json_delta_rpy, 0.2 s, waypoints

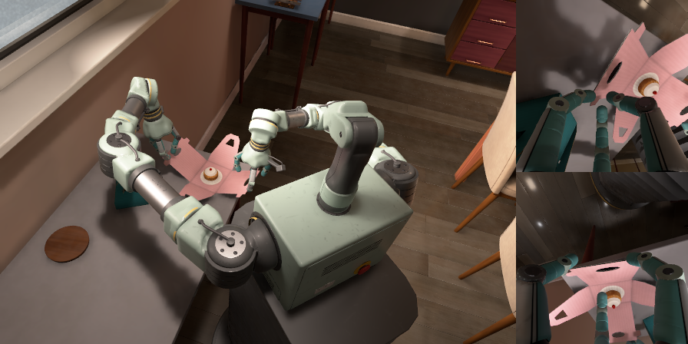R 402 -35 855, 7 8 -99, 5 100 8, 81, tips 0 -48 146, 43 24 147, -42 24 147. L 601 177 868, -17 -14 -98, 12 -98 12, 18, tips 0 16 146, 17 -10 147, -14 -8 146. Base. Camera -257 374 1751, 55 -37 -75, -47 -88 8

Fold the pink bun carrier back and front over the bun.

{"right": {"position": {"x": 13.8, "y": 9.4, "z": 19.0}, "rotation": {"roll": 1.7, "pitch": 2.2, "yaw": -0.2}, "grip": 0.56, "thumb": {"thumb_x": 0.0, "thumb_y": 0.3, "thumb_z": 0.0}, "index": {"index_x": -5.9, "index_y": 3.5, "index_z": 0.0}, "middle": {"middle_x": 0.3, "middle_y": 0.2, "middle_z": 0.2}}, "left": {"position": {"x": -21.6, "y": -15.1, "z": 24.2}, "rotation": {"roll": -2.6, "pitch": -0.5, "yaw": 0.2}, "grip": 0.01, "thumb": {"thumb_x": 0.0, "thumb_y": 0.0, "thumb_z": 0.5}, "index": {"index_x": -7.7, "index_y": 4.7, "index_z": -3.4}, "middle": {"middle_x": 0.6, "middle_y": 0.1, "middle_z": 0.1}}, "base": {"forward": -0.1, "left": 0.0, "turn_left": 0.0}}
